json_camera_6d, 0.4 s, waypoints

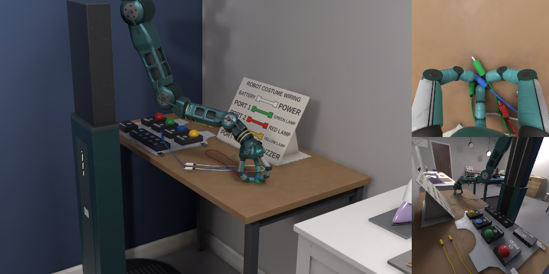R 194 163 2047, 23 97 12, -70 8 71, 24, tips 0 -21 136, 17 10 136, -17 10 136. Base. Camera 825, 0 -94 -33
{"arm": {"position": [0.194, 0.163, 2.047], "rotation": [-0.673, 0.242, -0.699, -0.704, 0.080, 0.705], "gripper": 0.024, "thumb": [0.000, -0.021, 0.136], "index": [0.017, 0.010, 0.136], "middle": [-0.017, 0.010, 0.136]}, "base": [0.000, 0.000, 0.000]}

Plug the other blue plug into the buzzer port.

{"arm": {"position": [0.194, 0.164, 2.048], "rotation": [-0.673, 0.242, -0.699, -0.704, 0.079, 0.706], "gripper": 0.020, "thumb": [0.000, -0.019, 0.136], "index": [0.015, 0.009, 0.136], "middle": [-0.014, 0.008, 0.136]}, "base": [0.000, 0.000, 0.000]}
